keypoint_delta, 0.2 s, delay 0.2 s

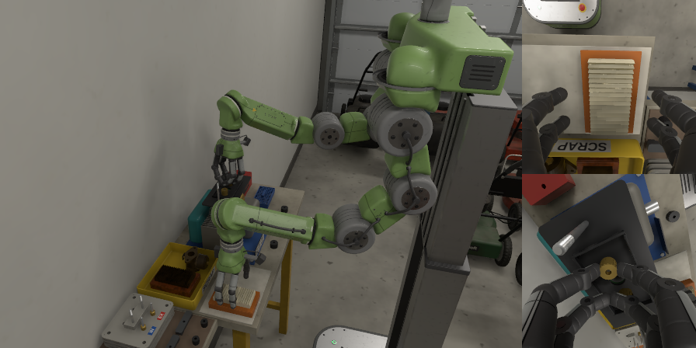R -109 694 1115, -10 99 -12, 76 0 -65, 13, tips 18 -15 146, 18 14 146, -18 6 143, -18 -5 143. L -73 847 801, 0 100 0, -28 0 -96, 95, tips 19 56 147, 18 -55 147, -18 -55 147, -18 55 147. Base. Camera 1771, 0 51 86, 100 0 0

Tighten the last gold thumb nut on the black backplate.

R501499499509501519467501522t500502499i500497499m500499499r500501499 L500500500t500500500i500500500m500500500r500500500 B500500500
